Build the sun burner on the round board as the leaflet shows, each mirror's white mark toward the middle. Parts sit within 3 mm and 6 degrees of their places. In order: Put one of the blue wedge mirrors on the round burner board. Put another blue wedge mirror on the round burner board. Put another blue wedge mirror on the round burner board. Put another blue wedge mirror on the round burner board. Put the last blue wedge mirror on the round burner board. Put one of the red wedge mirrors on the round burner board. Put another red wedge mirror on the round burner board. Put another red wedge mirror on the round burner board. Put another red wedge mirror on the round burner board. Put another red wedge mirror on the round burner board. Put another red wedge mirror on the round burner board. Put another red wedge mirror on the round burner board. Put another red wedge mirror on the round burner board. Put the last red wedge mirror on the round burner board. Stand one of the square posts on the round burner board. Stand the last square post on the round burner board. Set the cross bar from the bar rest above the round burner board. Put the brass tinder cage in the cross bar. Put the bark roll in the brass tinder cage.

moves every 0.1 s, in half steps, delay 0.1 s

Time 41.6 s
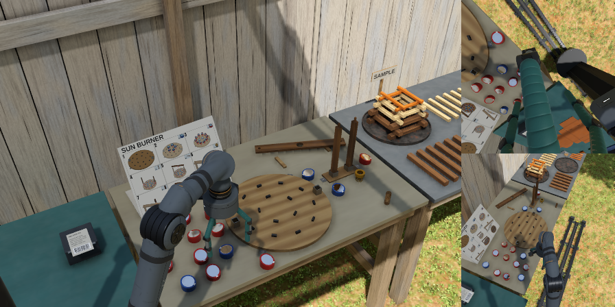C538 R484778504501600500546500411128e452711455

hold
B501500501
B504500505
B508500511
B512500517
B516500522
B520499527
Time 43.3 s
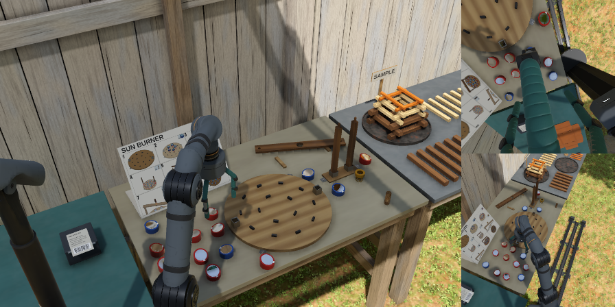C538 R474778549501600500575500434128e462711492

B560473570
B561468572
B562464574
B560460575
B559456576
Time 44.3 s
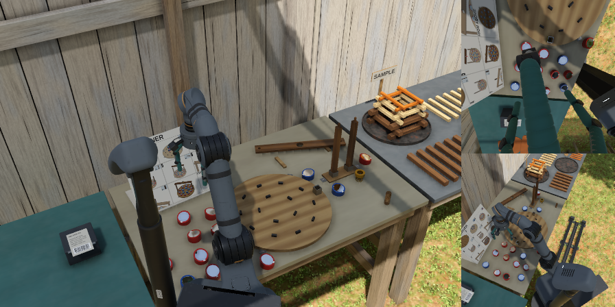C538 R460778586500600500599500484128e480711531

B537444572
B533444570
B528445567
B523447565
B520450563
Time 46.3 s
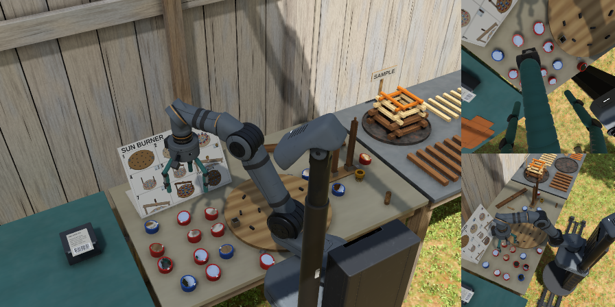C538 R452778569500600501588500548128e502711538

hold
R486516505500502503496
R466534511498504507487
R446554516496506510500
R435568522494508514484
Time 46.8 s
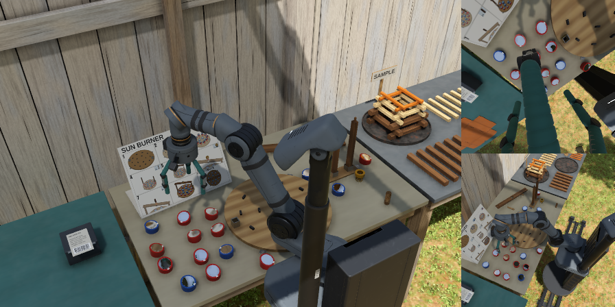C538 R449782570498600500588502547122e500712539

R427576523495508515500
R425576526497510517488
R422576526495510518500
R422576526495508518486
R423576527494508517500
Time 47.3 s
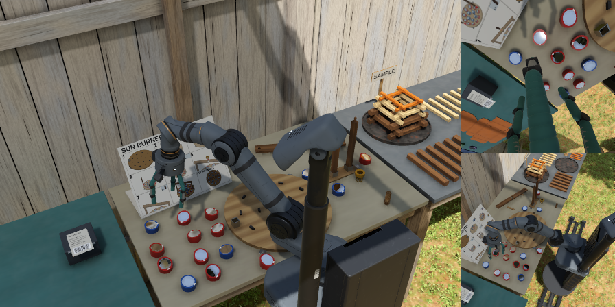C538 R430802576486599495591515539098e489723547

R422576526494510517482
R422576526493512521500
R425574523493512521500
R440564522495508515500
R456556515
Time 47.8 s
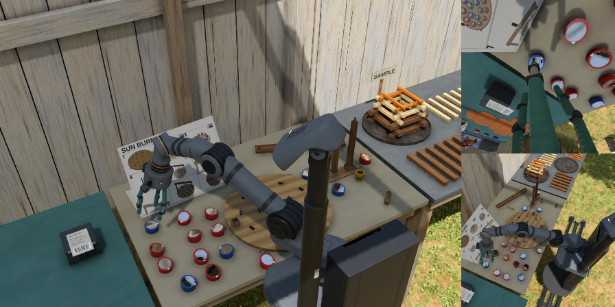C538 R410822582471595490591530529077e479743556

R473536509
R487520504
R497508503
R499504501
hold
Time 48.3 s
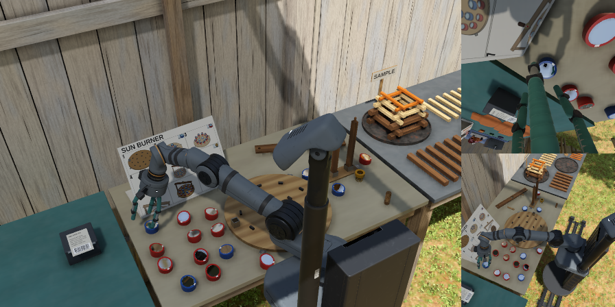C538 R404831584468594489590534528077e475754558

hold
hold
hold
R500502500
R500506500
R500510500
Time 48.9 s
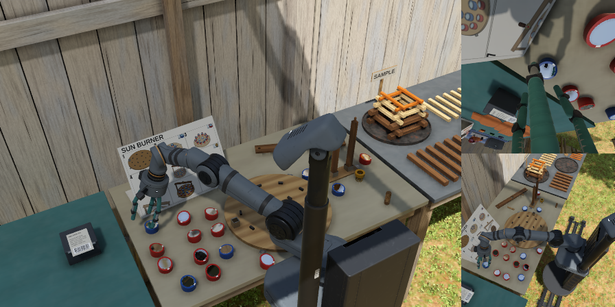C538 R404832584468594490590534528077e475754558

R500512500501500501500
R500512500
R500510500
R500510500
R500510500
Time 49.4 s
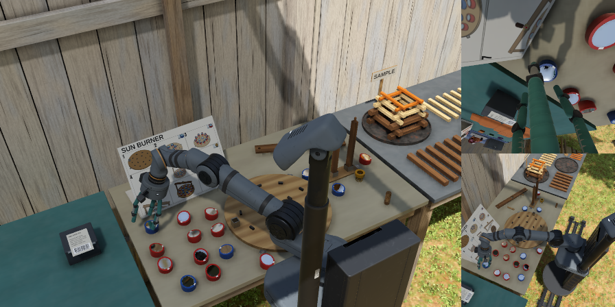C538 R404835584467594490590534528077e475754558

R500510500
R500510500
R500510500
R500512500
R500512500
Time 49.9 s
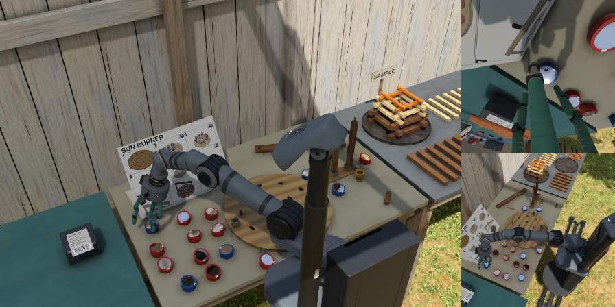C538 R404838584467594490590534528077e475755558

R500510500
R500510500
R500510500
R500512500
R500510500
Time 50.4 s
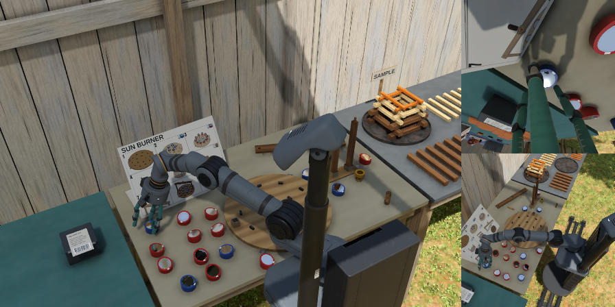C538 R404841584467594490590534528077e475756558

R500508500
hold
hold
hold
R500500500499500501480
hold
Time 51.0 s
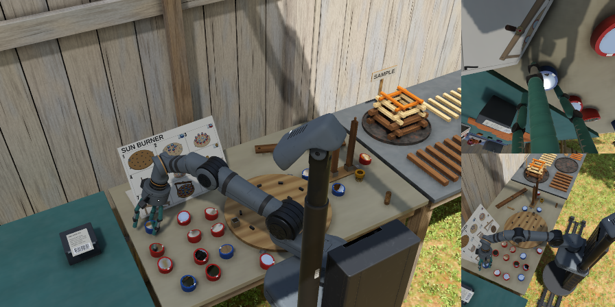C538 R404842584467594490590534528077e475757558

R500500500500500500500
R500500500
hold
hold
hold
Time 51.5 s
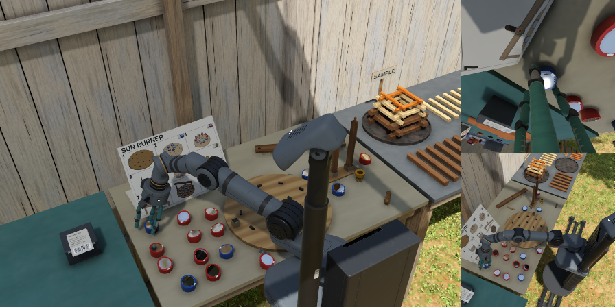C538 R404842584467594490590535528063e475757559

hold
R500500500500500500504
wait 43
R500480500
R503458500
R513444502
R530446505
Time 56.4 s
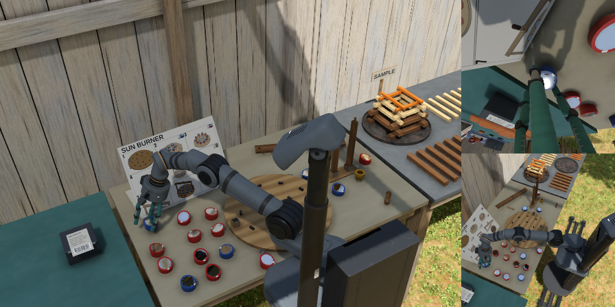C538 R404836584467594490590535528063e475754558

R558460511499502499500
R586474514499506499500
R600486517500508500500
R603492514499508499500
R603498514497506497500
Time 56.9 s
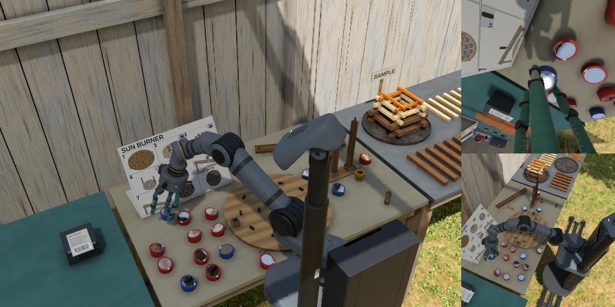C538 R424828588465593493590536524063e488734560

R604498516499506496500
R603498517500506497500
R602496516499506499500
R602496516497506497500
R603496517497506497500
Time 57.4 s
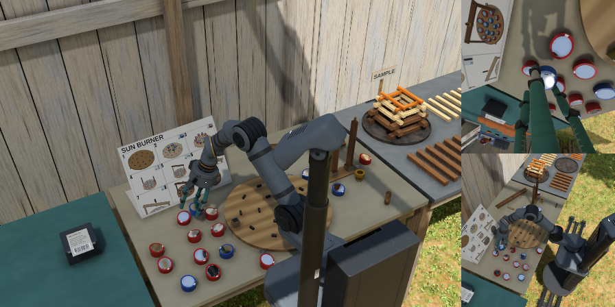C538 R451827593465594494592535518063e505721562

R603498517499506499500
R602498516499508499500
R602496516499508499500
R603496517499506499500
R602496519499506499500
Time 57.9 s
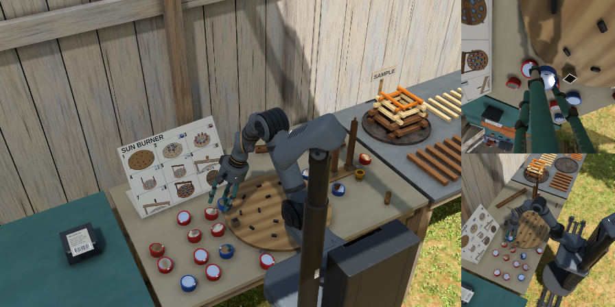C538 R479826598465594497593535511063e523715565

R602498519499506499500
R600500517500508500500
R593506516500508500500
R572516511499506499500
R547526508
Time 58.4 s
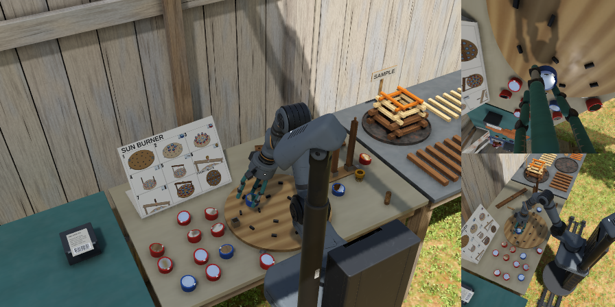C538 R505826603465594499593535505063e540711567

R521526505
R506518500
R500510500
hold
hold
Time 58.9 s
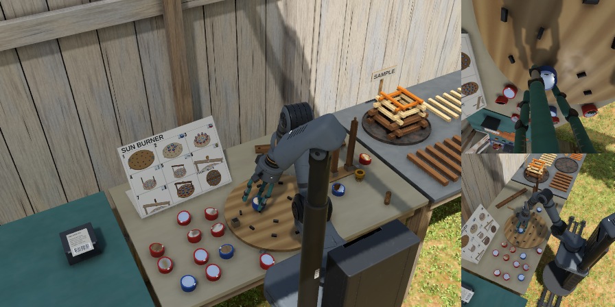C538 R510831603466594498594534505063e543714572

hold
R499500499
hold
hold
R503512497500498500500
R503522494
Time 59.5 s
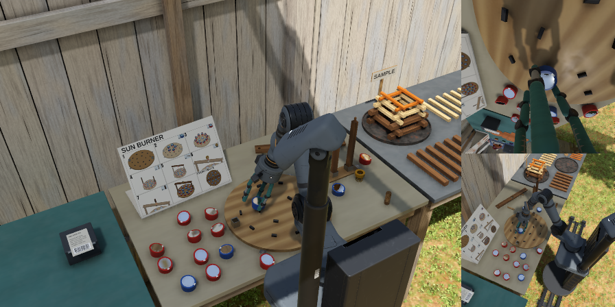C538 R509831603466594499594534505063e543714572

R501522496500498500500
R501518499
R501516499
R501514499
R500510500
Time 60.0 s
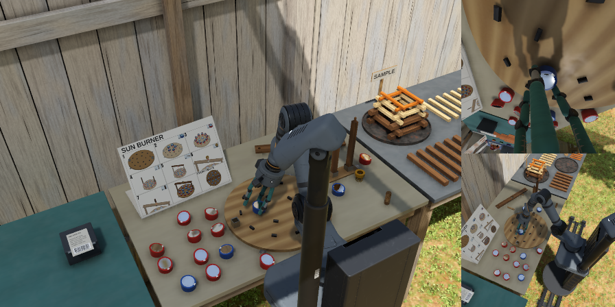C538 R510837602466594498594534506063e542716575

R500508500
hold
hold
hold
R500500500500500500512
hold
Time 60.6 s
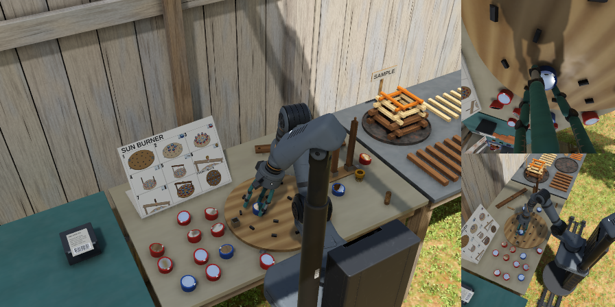C538 R510838602466594498594534506063e542717576

hold
hold
hold
hold
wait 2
R499478501
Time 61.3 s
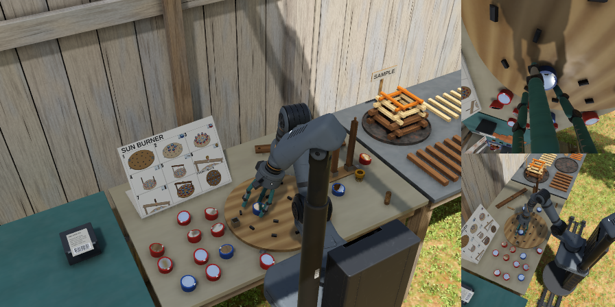C538 R510838602466594498594534506075e542717576

R497456497
R489446483
R475452463500498500500
R457470441503490494500
R443488424506480489497
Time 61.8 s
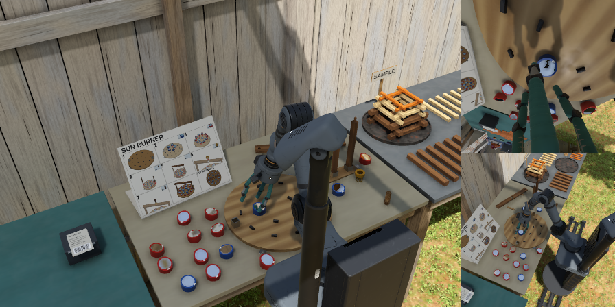C538 R508828599466594498594534506075e542711567

R436500414507478487500
R436504411506480489500
R438506413503482489500
R438506413503482489500
R436506411504482490500
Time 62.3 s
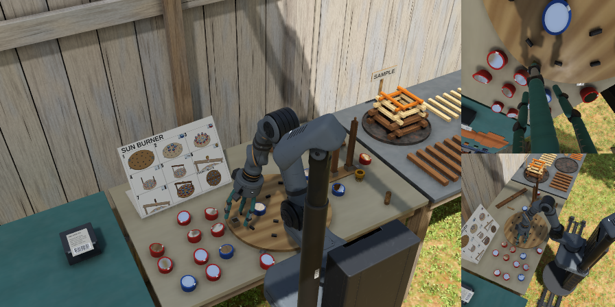C538 R491827577475597499594524525072e527706551

R436504411504482490497
R436504411503482489500
R436504414503482489500
R435504413503482489500
R438504413502482490500
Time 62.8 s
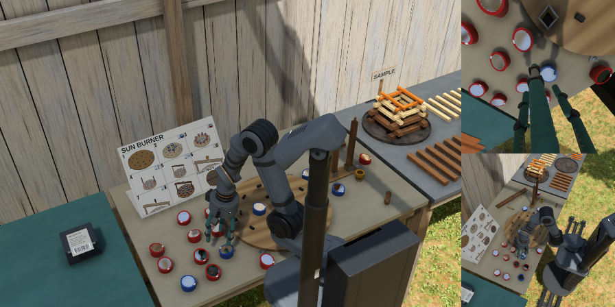C538 R474829552485599499590513541069e510706534

R438504413502482490500
R438504413502480490497
R438504413502478487500
R442506417502476487500
R452512433502484493500
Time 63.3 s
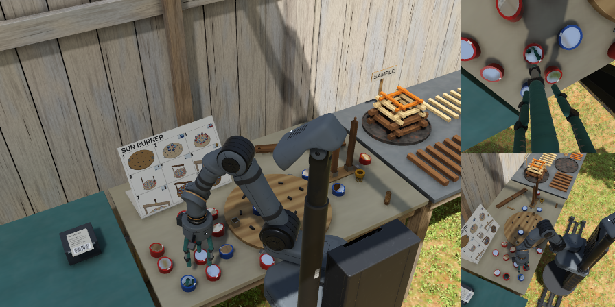C538 R457830528497600500582503558066e494709517

R463518450
R479518473499500501500
R493514493
R500508500
R501504501
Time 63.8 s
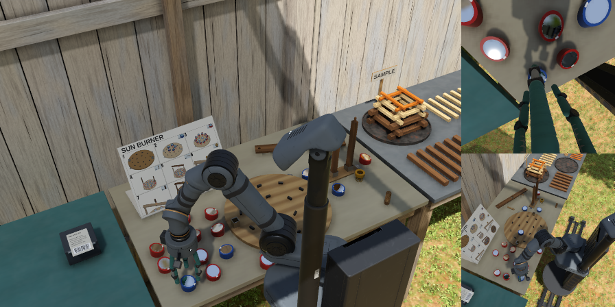C538 R449834517500600501578500563066e484713510

hold
hold
R500514500
R500530497
R500538497
